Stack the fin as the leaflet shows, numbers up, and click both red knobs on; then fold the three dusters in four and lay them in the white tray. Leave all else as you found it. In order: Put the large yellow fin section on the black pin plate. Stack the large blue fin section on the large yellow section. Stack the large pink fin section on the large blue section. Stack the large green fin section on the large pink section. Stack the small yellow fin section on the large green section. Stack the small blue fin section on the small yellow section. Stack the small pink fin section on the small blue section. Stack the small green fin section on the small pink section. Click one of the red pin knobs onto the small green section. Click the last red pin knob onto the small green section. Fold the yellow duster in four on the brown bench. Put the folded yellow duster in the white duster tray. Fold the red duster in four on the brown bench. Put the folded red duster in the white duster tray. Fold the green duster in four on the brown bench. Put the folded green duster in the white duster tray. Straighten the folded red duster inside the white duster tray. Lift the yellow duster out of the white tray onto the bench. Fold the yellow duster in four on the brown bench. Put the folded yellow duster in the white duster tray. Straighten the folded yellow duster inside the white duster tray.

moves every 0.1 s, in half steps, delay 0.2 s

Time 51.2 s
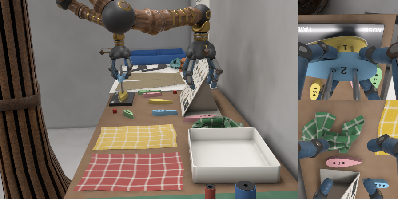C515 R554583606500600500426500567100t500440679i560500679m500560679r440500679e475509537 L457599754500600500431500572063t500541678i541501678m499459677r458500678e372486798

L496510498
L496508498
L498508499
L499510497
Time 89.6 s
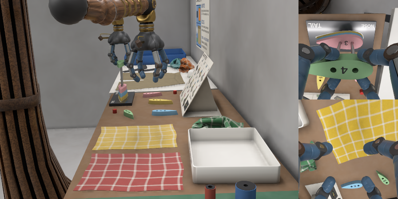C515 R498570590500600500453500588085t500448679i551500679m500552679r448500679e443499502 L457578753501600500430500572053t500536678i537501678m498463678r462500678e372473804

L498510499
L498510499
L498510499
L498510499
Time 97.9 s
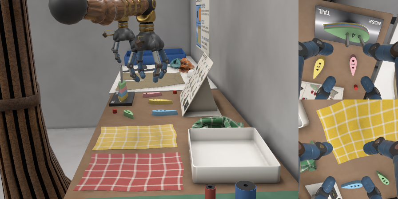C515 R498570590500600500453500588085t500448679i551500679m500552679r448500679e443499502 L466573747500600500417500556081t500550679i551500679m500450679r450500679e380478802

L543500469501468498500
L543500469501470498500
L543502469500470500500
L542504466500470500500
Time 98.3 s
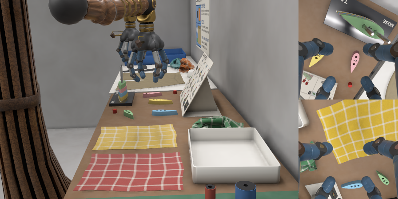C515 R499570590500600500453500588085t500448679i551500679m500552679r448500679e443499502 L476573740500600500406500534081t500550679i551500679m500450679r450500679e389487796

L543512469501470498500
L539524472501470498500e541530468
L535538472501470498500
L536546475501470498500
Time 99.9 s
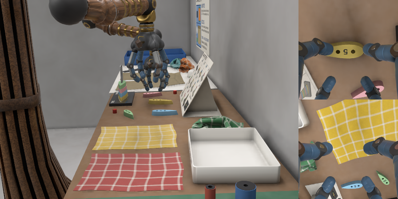C515 R499570590500600500453500588085t500448679i551500679m500552679r448500679e443499502 L507613718499600500412499453081t500550679i551500679m500450679r450500679e416515761

L497546503
L497536501
L497522501
L497512501
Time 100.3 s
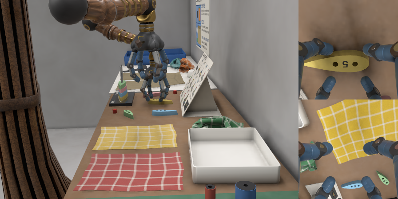C515 R499570590500600500453500588085t500448679i551500679m500552679r448500679e443499502 L507626719499600500412499453081t500550679i551500679m500450679r450500679e417517756

hold
L497500501
hold
hold
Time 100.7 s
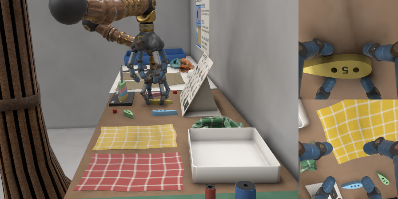C515 R499570590500600500453500588085t500448679i551500679m500552679r448500679e442499502 L507630719500600500412500453081t500550679i551500679m500450679r450500679e418518754

hold
hold
L498498504
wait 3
Lt500494500i494500500m500507500r507500500
Lt500488500i489500500m500512500r512500500
Lt500487500i488500500m500513500r513500500
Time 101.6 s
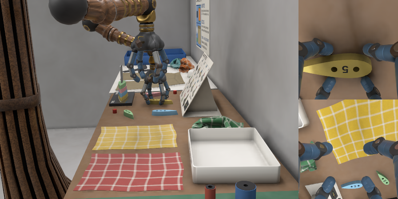C515 R499570590500600500453500588085t500448679i551500679m500552679r448500679e443499502 L507630719500600500412500453081t500550679i551500679m500450679r450500679e418518755

Lt500487500i488500500m500513500r513500500
Lt500494500i494500500m500507500r506500500
Lt500498499i498500499m500503499r503500499
Lt500493496i491500496m500511495r510501495
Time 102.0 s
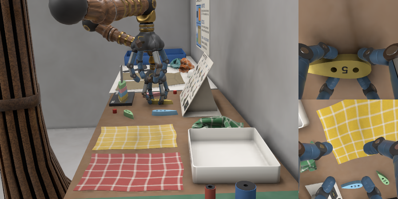C515 R499570590500600500453500588085t500448679i551500679m500552679r448500679e443499502 L507630719500600500412500453055t500537680i539500679m500462680r462500680e418518755

Lt500488494i483499492m500518491r518501491
Lt500484493i477499490m501523489r523501489
Lr522502490
Li479497491
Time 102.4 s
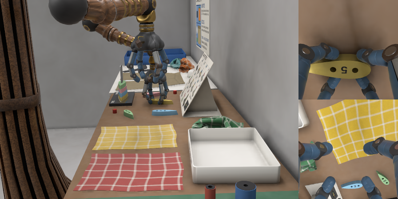C515 R499570590500600500453500588085t500448679i551500679m500552679r448500679e443499502 L507630719500600500412500453050t500535679i537502678m499465679r464499679e418518755

Li481494492m504520491r521505491
Lm505520491
hold
Li481493492r521506490
hold
Lm506520491r521507490
L497496501
L497492501i481492492r521508490
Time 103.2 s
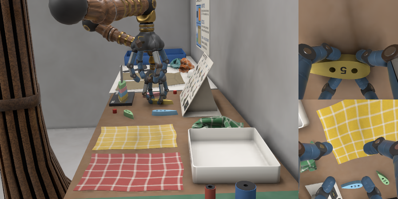C515 R499570590500600500453500588085t500448679i551500679m500552679r448500679e443499502 L507630719500600500412500453048t500533678i535503678m498466678r465498678e418518755

L497482501
L497470501
L497460501500502500500i481491491m508520491r521509490
L494450504499504502500e500486524
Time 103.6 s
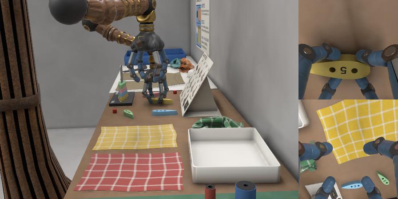C515 R499570590500600500453500588085t500448679i551500679m500552679r448500679e442499502 L507628719500600500412500453048t500533678i535503678m498466678r465498678e417518755

L491444505499508502500e499480530
L490440508500516500500i481490491r521510490e496478531
L487440509500524500500e495476535
L483444512499528502500e497472536
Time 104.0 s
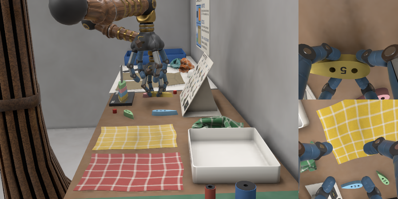C515 R499570590500600500453500588085t500448679i551500679m500552679r448500679e443499502 L506617719500600500410500456048t500533678i535502678m498466678r465498678e415516761

L482444511499530502500i481489491m510520491r521511490e498470537
L481444513499530502500e498468537
L481446513499530502500e498468537
L481446513499530502500e499466535
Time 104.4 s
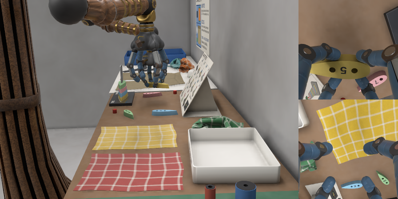C515 R499570590500600500453500588085t500448679i551500679m500552679r448500679e443499502 L503605721500600500403501476048t500533678i535502678m498466678r465498678e413510769

L478446514499530502500e495466535
L473448521499530502500i481488491m511520491r521512490e490464537
L468454522499530502500e485464537
L462456524499530502500e481464537
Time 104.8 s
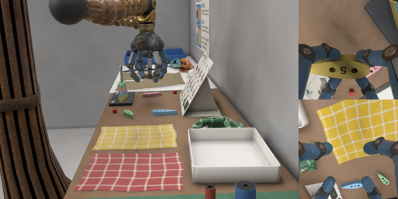C515 R499570590500600500453500588085t500448679i551500679m500552679r448500679e443499502 L499592724500600500400500499048t500533678i535502678m498466678r465498678e411503778

L461456526499530502500e478462538
L461458528500530500500i481487491m512520491r521513490
L461458528499530502500
L459458527499530502500
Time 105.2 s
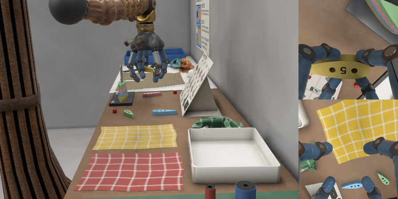C515 R498570590500600500453500588085t500448679i551500679m500552679r448500679e442499502 L491582730500600500403500523048t500533678i535502678m498466678r465499678e406494787

L456464528499528502500t499486494m513520491
L451472535499526502500
L443480538499522502500
L437488541500520500500e445462529
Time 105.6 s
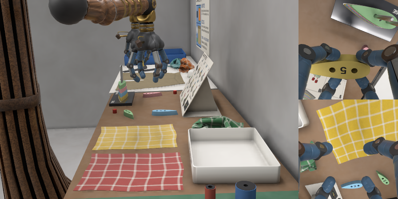C515 R498570590500600500453500588085t500448679i551500679m500552679r448500679e443499502 L482574736500600500411500545048t500533678i535502678m498466678r465499678e398486795

L435494545500520500500
L434496547501518503500
L439498542501516503500
L450504532500514500500
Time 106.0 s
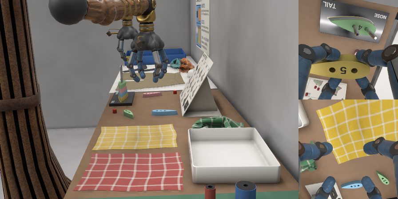C515 R498570590500600500453500588085t500448679i551500679m500552679r448500679e443499502 L469571745500600500420501559048t500533678i535502678m498466678r465499678e384477802

L465510523500510500500
L476514513499506502500
L488516508
L495514502
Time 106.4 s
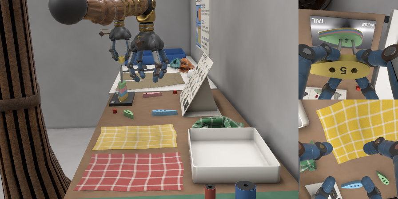C515 R498570590500600500453500588085t500448679i551500679m500552679r448500679e443499502 L458572753500600500426500568048t500533678i535502678m498466678r465499678e372472804

L498508499
Lt499486493m514520490
hold
hold
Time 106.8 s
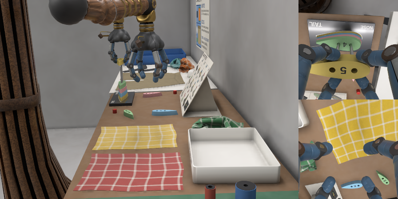C515 R499570590500600500453500588085t500448679i551500679m500552679r448500679e443499502 L457575754499600500427500568048t500533678i535502678m498466678r465499678e371473804

hold
Lt499486494
L499500497t499486494
Lt499486494
Lt499486494
Lt499486494
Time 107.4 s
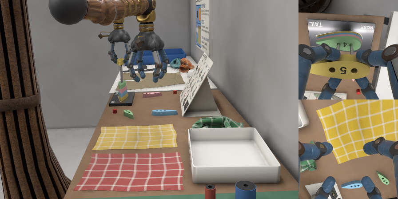C515 R498570590500600500453500588085t500448679i551500679m500552679r448500679e443499502 L457575754499600500427500568048t500533678i535502678m498466678r465499678e371473804

Lt499486494
Lt499486493
L498500499500502500500t499486493
L499502497t499486494
L499506497500502500500t499486494
L498510499501504498500t499486494
L498510499t498486494
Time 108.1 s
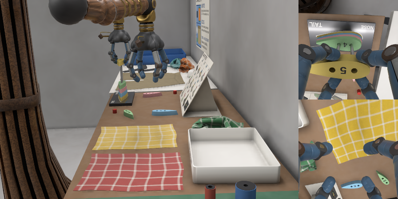C515 R498570590500600500453500588085t500448679i551500679m500552679r448500679e443499502 L457576754499600500428500569048t500533678i535502678m498466678r465499678e372473804

L498510499t498486494
L498510499t498486494
L498510499t498486493
L498510499t498486493
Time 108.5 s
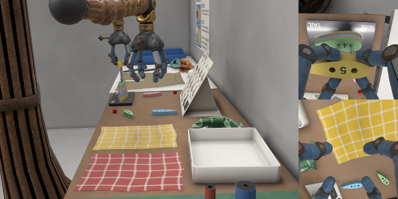C515 R498570590500600500453500588085t500448679i551500679m500552679r448500679e443499502 L457578754500600500429500570048t500533678i535502678m498466678r465499678e372474804

L498508499t498486494
L498508499t498486494
L498510499t498486494
L498510499t498486494
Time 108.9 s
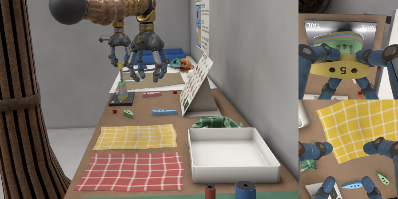C515 R498570590500600500453500588085t500448679i551500679m500552679r448500679e443499502 L457581754500600500429500570048t500533678i535502678m498466678r465499678e372476803

L498508499t498486494
L498508499t498486494
L498510499t498486493
L498510499t498486493
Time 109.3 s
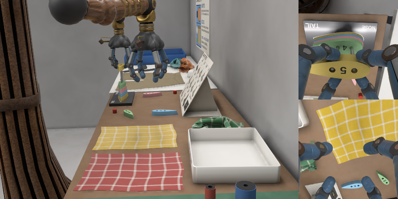C515 R498570590500600500453500588085t500448679i551500679m500552679r448500679e443499502 L457583754500600500429500570048t500533678i535502678m498466678r465499678e372477803

L496510498t498486494
L496510498t498486494m514521490
L498510499t498486494
L498508499t498486494
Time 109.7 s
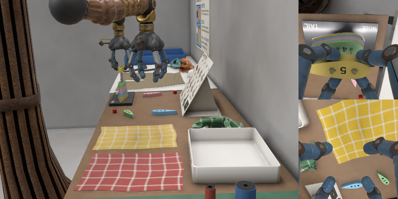C515 R498570590500600500453500588085t500448679i551500679m500552679r448500679e443499502 L457586754500600500429500570048t500533678i535502678m498466678r465499678e373478802

L498508499t498486494
L498510499t498486494
L498510499t498486494
L498510499t498486493
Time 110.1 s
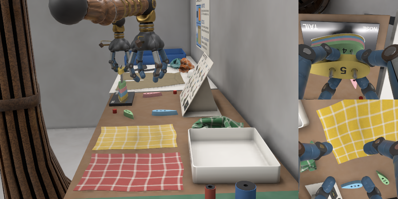C515 R498570590500600500453500588085t500448679i551500679m500552679r448500679e443499502 L457588754500600500429500570048t500533678i535502678m498466678r465499678e373479801

L498510499t498486493
L498508499t498486494
L498508499t498486494
L498510499t498486494
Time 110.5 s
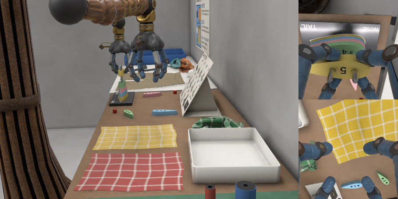C515 R498570590500600500453500588085t500448679i551500679m500552679r448500679e443499502 L457591754500600500429500570048t500533678i535502678m498466678r465499678e373481801

L498510499t498486494
L498510499t498486494
L498510499t498486494
L498508499t498486494
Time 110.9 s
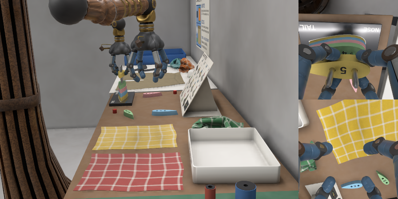C515 R498570590500600500453500588085t500448679i551500679m500552679r448500679e443499502 L457593754500600500429500570048t500533678i535502678m498466678r465499678e373482800

L498508499t498486494
L498510499t498486494
L498510499t498486494
L498510499t498486494
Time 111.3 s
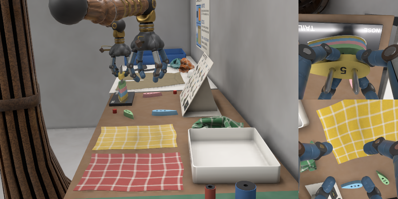C515 R498570590500600500453500588085t500448679i551500679m500552679r448500679e443499502 L457596754500600500429500570048t500533678i535502678m498466678r465499678e373483799

L498510499t498486494
L498508499t498486494
L498508499t498486494
L498510499t498486494
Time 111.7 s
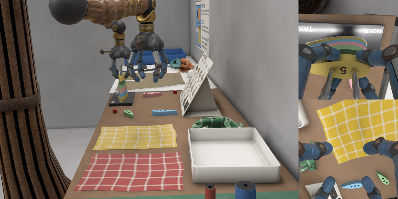C515 R498570590500600500453500588085t500448679i551500679m500552679r448500679e443499502 L457598754500600500429500570048t500533678i535502678m498466678r465499678e374484799

L498510499t498486493
L497510501t498486493
L498510499t498486494
L498508499t498486494
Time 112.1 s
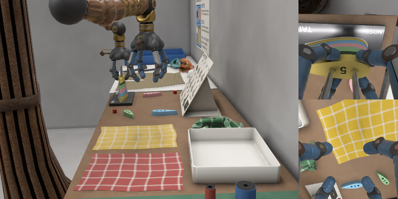C515 R498570590500600500453500588085t500448679i551500679m500552679r448500679e443499502 L457601754500600500429500570048t500533678i535502678m498466678r465499678e374486798

L498508499t498486494
L498508499t498486494
Lt498486494
L498500499t498486494
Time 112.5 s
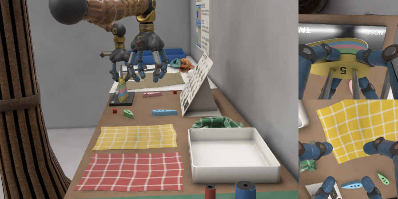C515 R498570590500600500453500588085t500448679i551500679m500552679r448500679e443499502 L457603754500600500429500570048t500533678i535502678m498466678r465499678e374487797

Lt498486494
Lt498486494
Lt498486493
L498500499t499490495i486493494m508515493r516507493
Lt500497499i496497499m503504499r505503499
Lt500501500i501500500m500499500r499500500
Lt500501500i501499500r499500500
Lt500502500i502499500m501498500r498501500
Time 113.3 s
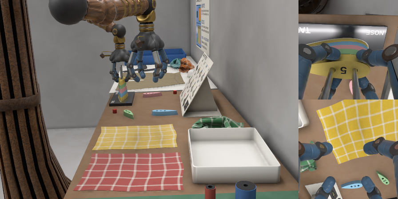C515 R498570590500600500453500588085t500448679i551500679m500552679r448500679e443499502 L457604754500600500429500570049t500534678i536502678m497465679r465498679e374487797

Lt500502500i502499500m501498500
Lt500507500i507498500m502493500r494502500
Lt500512500i514498500m503486500r489501500
Li512498501m502489500r490501500
Li505499501
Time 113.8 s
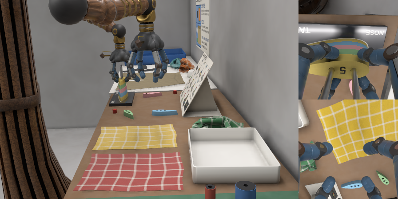C515 R498570590500600500453500588085t500448679i551500679m500552679r448500679e443499502 L457604754500600500429500570057t500538679i539502678m498462679r462499679e374487797

Lm500499500
hold
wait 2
L498494499
L498486499
